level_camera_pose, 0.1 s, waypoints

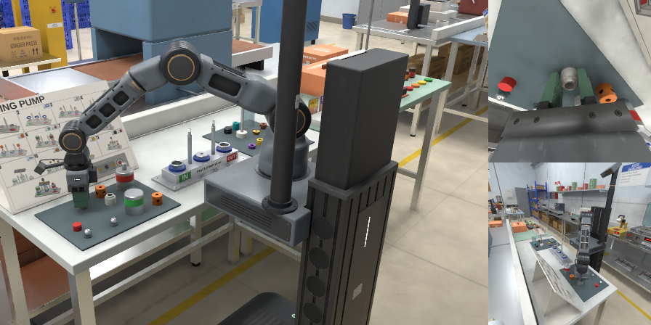R -423 704 1224, 0 100 0, -21 0 98, 28. Base. Camera 730, 2 43 90, 100 -4 0
R394676556500600500479500598028 B500500500

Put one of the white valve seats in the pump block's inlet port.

R394671556500600501479499598024
